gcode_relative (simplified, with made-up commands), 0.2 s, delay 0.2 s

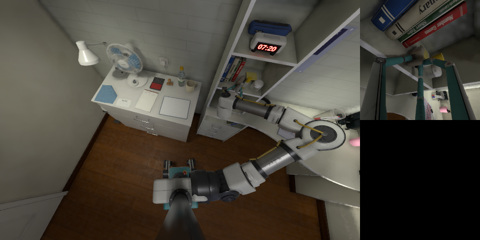R 643 -443 337, 76 -60 -26, -44 -76 48, 13, tips 0 -28 198, 4 8 196, 0 2 194. Base. Camera 131 -11 1015, 38 -1 -93, -4 -100 0

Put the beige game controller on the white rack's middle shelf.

G91 G1 X0.9 Y0.5 Z-0.3 A0.1 B0.2 C0.0 S22.9
